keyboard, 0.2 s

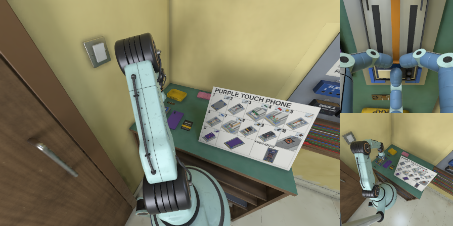R -70 575 652, 0 100 0, -57 0 82, 13, tips 0 -15 133, 12 7 133, -13 7 133. Base. Head -97 43. Camera 599, 0 68 73, 100 0 0

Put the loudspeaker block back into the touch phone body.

> r6 q4
